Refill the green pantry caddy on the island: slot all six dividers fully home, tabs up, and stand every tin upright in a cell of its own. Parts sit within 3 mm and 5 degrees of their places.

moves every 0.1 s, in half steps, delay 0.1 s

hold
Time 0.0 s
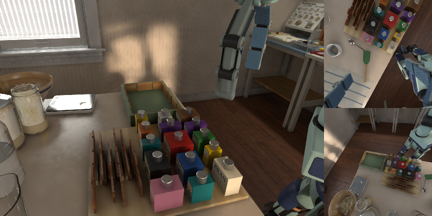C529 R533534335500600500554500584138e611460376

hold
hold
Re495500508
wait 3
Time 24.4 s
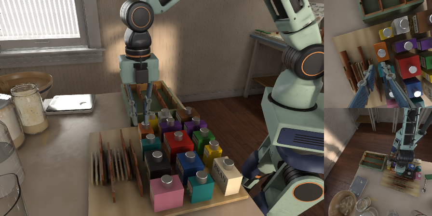C529 R485587387500600500596500527019e557477418

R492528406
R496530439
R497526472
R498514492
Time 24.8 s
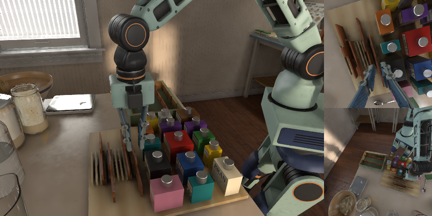C529 R484593367501600500596499527019e550483408

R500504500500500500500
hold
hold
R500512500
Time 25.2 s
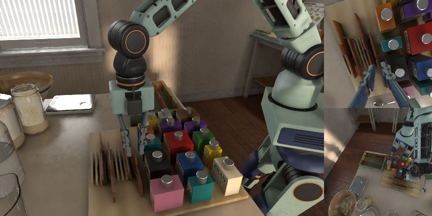C529 R484595366500600500596499527019e549484407

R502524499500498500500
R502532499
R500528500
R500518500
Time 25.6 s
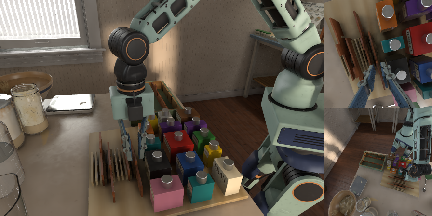C529 R484599366501600500596499528019e548485406

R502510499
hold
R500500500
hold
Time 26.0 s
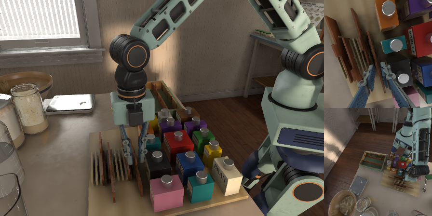C529 R484602366500600500596499528019e547486406

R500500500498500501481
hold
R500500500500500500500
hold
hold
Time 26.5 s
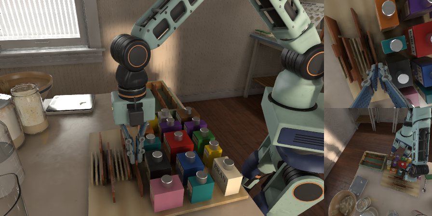C529 R484602366500600500596500528004e547486406

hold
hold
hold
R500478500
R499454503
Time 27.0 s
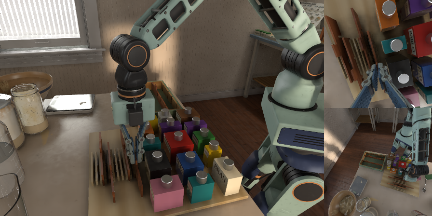C529 R484602366500600500596500528004e547486406

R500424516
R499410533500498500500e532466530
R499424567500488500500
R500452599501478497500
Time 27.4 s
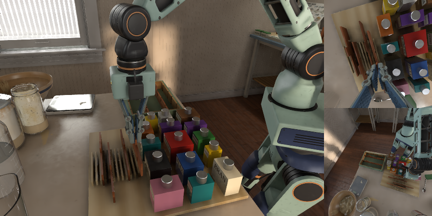C529 R484585371499600500595501530004e553480410

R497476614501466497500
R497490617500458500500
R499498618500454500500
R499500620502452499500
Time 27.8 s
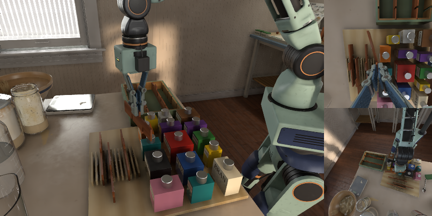C529 R483580395500600499584501554004e559475422

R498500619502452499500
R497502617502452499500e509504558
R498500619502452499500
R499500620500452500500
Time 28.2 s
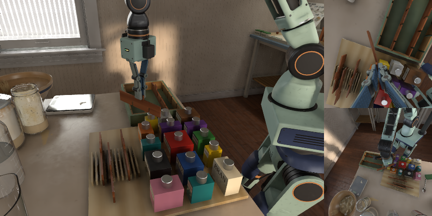C529 R483580421500600500559500581004e562475434

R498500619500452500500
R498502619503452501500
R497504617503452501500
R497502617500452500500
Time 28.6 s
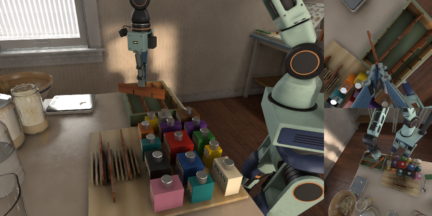C529 R482581447500600500527500596004e563477445

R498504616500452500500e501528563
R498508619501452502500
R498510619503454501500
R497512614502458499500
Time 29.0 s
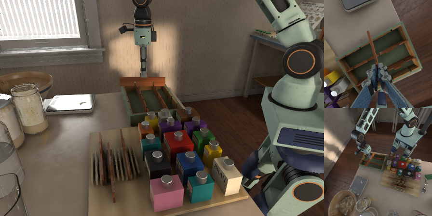C529 R482582474500600499491501600004e564483459

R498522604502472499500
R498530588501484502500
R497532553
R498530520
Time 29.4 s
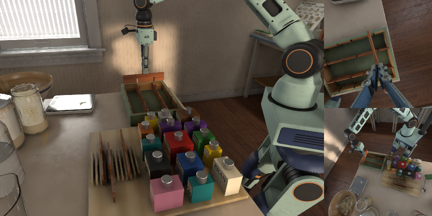C529 R481587495500600499473501596004e562492469

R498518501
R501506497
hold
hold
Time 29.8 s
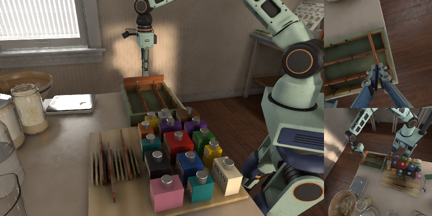C529 R481590495500600500472500596004e561494471

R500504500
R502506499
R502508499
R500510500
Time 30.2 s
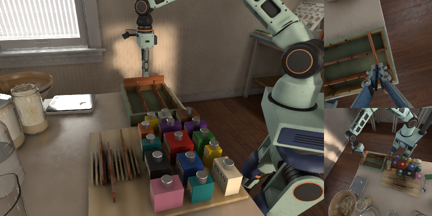C529 R481591495500600500473500596004e561494471

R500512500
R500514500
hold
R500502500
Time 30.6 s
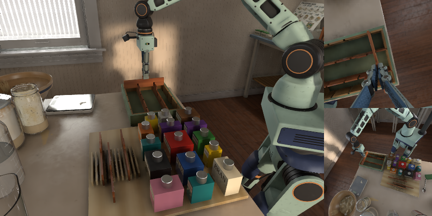C529 R481594495500600500473500596004e561495471

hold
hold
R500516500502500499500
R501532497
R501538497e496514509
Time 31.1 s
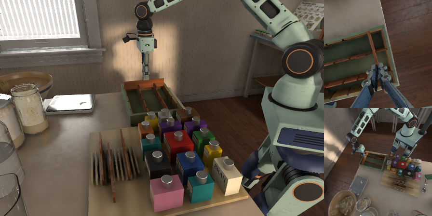C529 R481596495500600500473500596004e560495471

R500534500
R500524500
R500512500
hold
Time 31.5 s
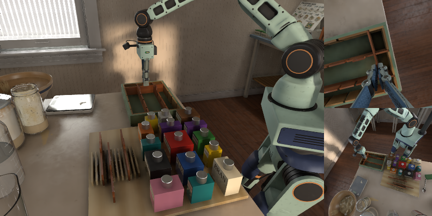C529 R481602495500600501473499596004e559498473

R500502500
R500502500
hold
R500502500500500500513
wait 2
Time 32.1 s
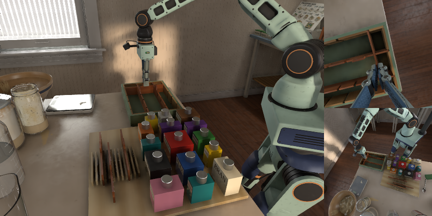C529 R481602495500600501473499596006e559498473

hold
hold
hold
R500478500
R501450497
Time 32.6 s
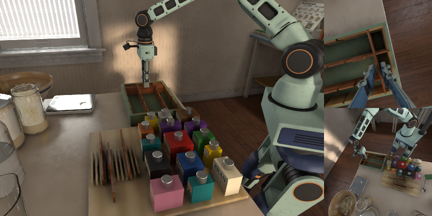C529 R481603495500600501473499596019e559498473

R499420491
R499408475500496500500
R494436433500484500500
R491480390499468498500
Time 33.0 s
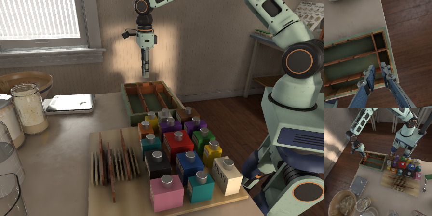C529 R481587493499600501472499596019e562491469

R490502372501454497500e497478469
R491502370499446498500
R491502374500442500500
R490502372498442501500
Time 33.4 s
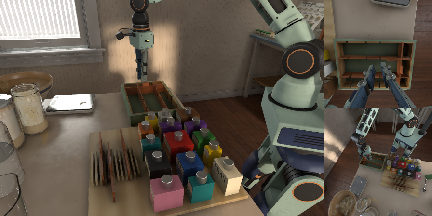C529 R479585467500600501443499582019e562486462

R490502372497442499500
R492504371499440498500
R490506372500440500500e472510473
R492506371498442501500
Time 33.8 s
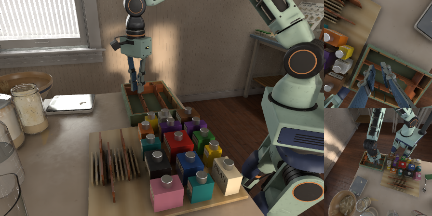C529 R477585440500600501413499549019e558484454

R491506374498442501500
R491508374500442500500
R490514372500442500500
R489516375498444501500
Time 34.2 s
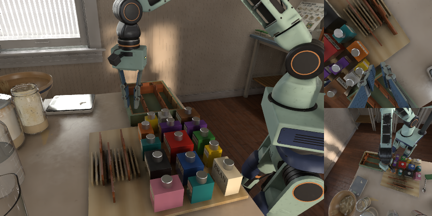C529 R475587411499600501400499507019e551488447

R491520386498458501500e456534459
R492526399498472501500
R495528435498486501500
R498526466
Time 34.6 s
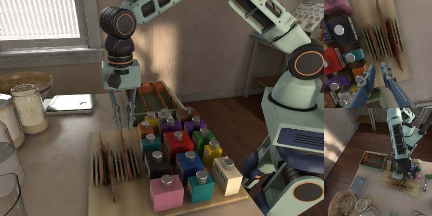C529 R473591387499600500403499474019e541495437

R499514491
hold
hold
R500500500
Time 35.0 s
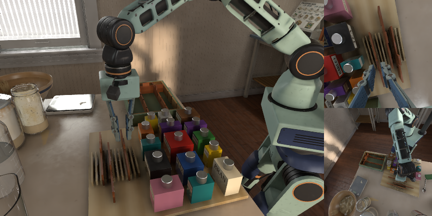C529 R473595382499600500404499472019e539497434

R500502500
R500512500
R501522502
R500528500
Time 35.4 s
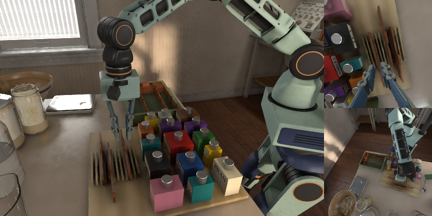C529 R473596382499600499404499473019e539497435

R498526501
R500518500
R500510500
hold
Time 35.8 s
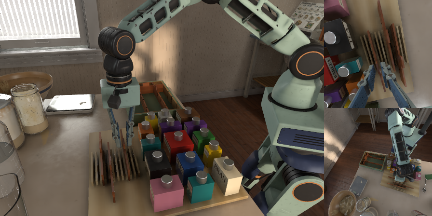C529 R473601382499600499404499473019e537499434

hold
R500500500500502500481
hold
hold
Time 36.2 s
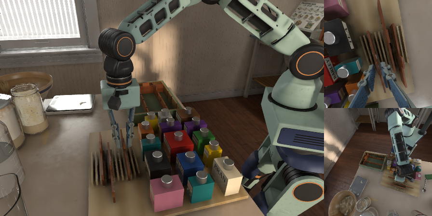C529 R473602382499600499404499473019e537499434

hold
hold
hold
hold
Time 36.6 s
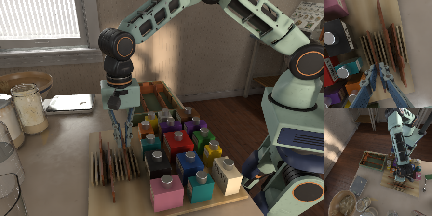C529 R473602382499600499404499473006e537499434

hold
hold
hold
R500478500
R499454503
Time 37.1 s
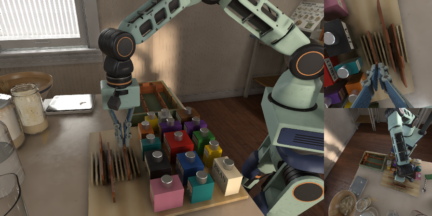C529 R473602382499600499404499473004e537499434

R502422515
R505408535500504500500
R510424569499522498500e545460538
R515454601499542498500e547464551
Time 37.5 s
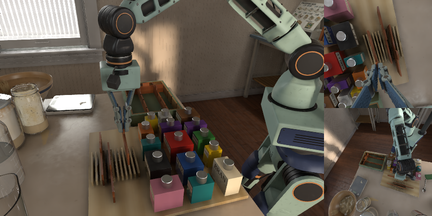C529 R474587386498600499403498474004e543492436

R518478618499556498500
R519490620501564497500
R518498621501568497500
R518502621501568497500
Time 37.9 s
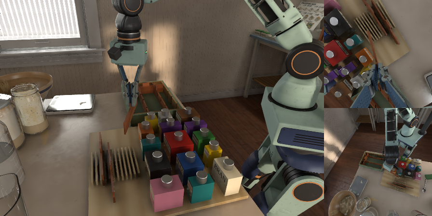C529 R477580410499600499401499513004e554484446

R519502622501568497500
R519502622502568499500
R519504620502566499500e531492528
R519506620502568499500
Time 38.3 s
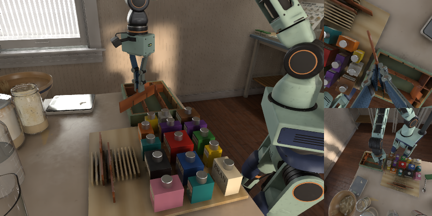C529 R481581433500600499417500555004e562480452

R519510622502568499500
R517512619502564499500
R515520608503548501500
R513528590503528501500
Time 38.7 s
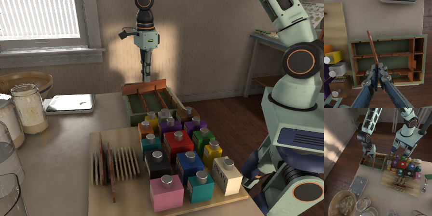C529 R485583462500600500460501592004e567480458

R510532555500512500500
R504530521500504500500
R499520503
hold
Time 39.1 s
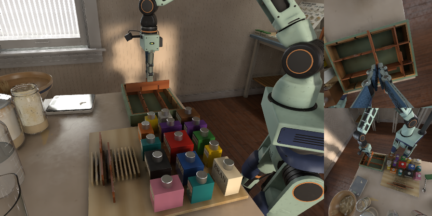C529 R487589476500600499473501596004e566483463

hold
hold
hold
R500504500
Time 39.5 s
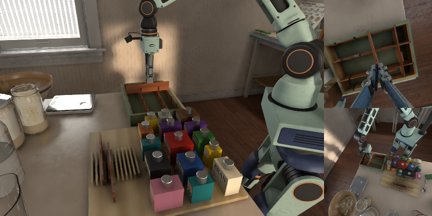C529 R487590475500600500473500596004e566484462

R500508500
R499510498
R499510498
R500512500
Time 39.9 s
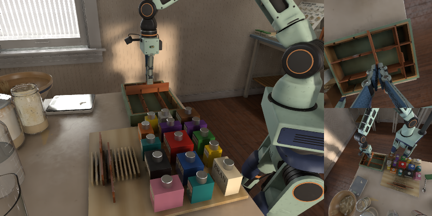C529 R487592475500600500473500596004e565484463

R500512500
R500508500
hold
hold
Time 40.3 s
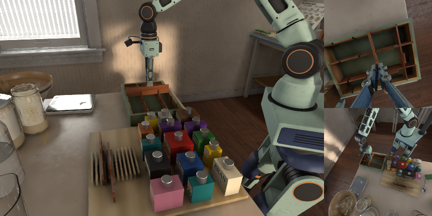C529 R487594475500600500473500596004e565485463

hold
R501516502
R501532502e494514513
R500538500
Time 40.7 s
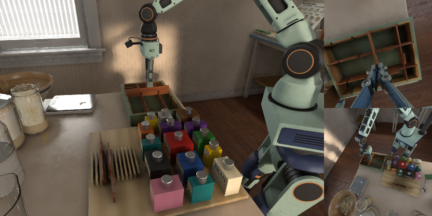C529 R487596475500600500473500596004e564485463

R500532500
R502522499
R500512500
R500506500
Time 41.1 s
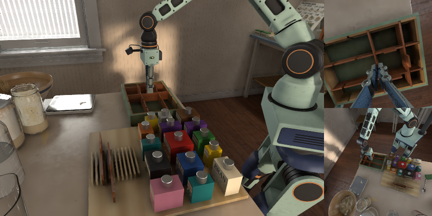C529 R487602475500600500473500596004e563488465

hold
hold
R500502500500500500513
hold
hold
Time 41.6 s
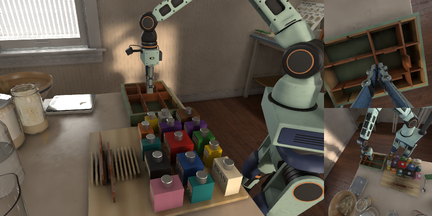C529 R487602475500600500473500596007e563488465

hold
hold
hold
R500480500
R499456498
